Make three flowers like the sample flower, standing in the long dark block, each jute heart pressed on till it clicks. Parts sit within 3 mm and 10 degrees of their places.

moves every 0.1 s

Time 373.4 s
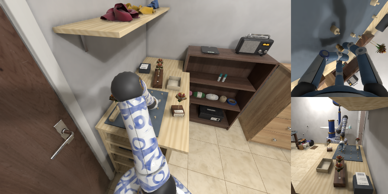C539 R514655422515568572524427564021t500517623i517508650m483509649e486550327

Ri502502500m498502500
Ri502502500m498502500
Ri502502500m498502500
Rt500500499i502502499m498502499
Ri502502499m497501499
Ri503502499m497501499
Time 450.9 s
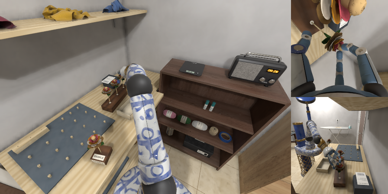C539 R453617465455553572472415545058t500418646i512507647m488507646e494560342

R501498498
R502497496
R505495492
R509493486
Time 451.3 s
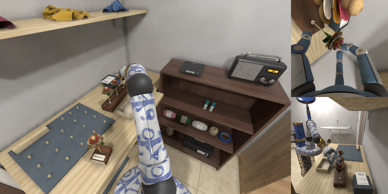C539 R455615463455553572472415544058t500418646i512507647m488507646e495558340

R511494482e513484486
R507496487e510490491
hold
hold
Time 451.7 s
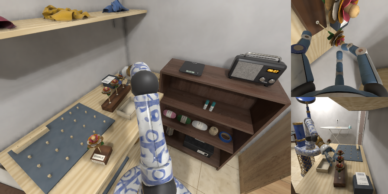C539 R457613458455552572472415544058t500418646i512507647m488507646e498553336

hold
R506496491t500515503i514508501m485509501
R511493482t500540501i524514500m475514500
R511493478m478513500
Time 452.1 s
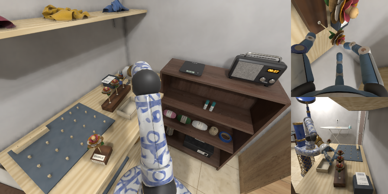C539 R460612454455553572472415544063t500435649i523513648m477513647e500550333

R507497478
R504498471t500507498
R502496462
R501495458
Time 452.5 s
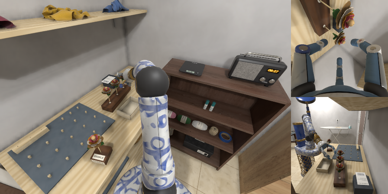C539 R462610442455552572472415544068t500458647i536521647m464521647e504543323

R499496458
R498496458
R498496458
R497495458
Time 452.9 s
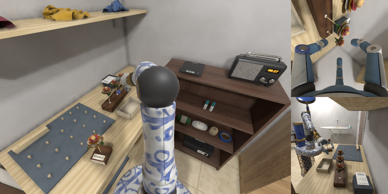C539 R461608424455552572472415544068t500458646i536521647m464521647e506536308

R496495458
R496495458
R496496459499500500500
R496496464
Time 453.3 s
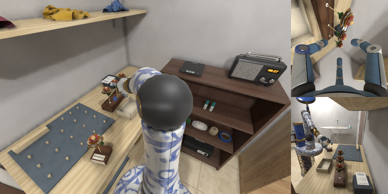C539 R460605406455553572472415544068t500458646i536521647m464521647e507533291

R496496470
R498498480
R499500489
hold
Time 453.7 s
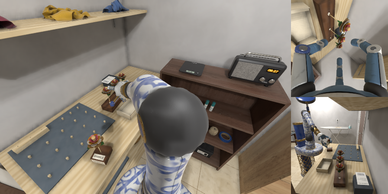C539 R459604397455553572472415544068t500458646i536521647m464521647e508532282

R499500499
hold
R500500500
hold
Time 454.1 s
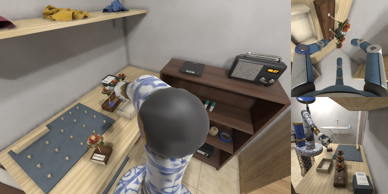C539 R459604396455553572472415545068t500458646i536521647m464521647e508532282

hold
hold
hold
hold
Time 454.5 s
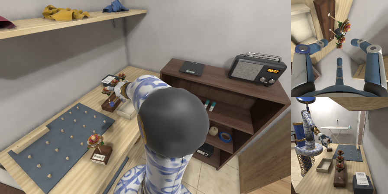C539 R459604396455553572472415545068t500458646i536521647m464521647e508532282

hold
hold
hold
hold
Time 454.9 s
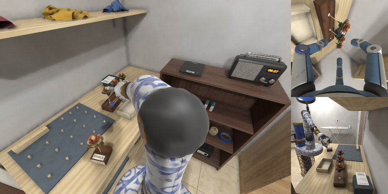C539 R459604396455553572472415545068t500458646i536521647m464521647e508532282

done
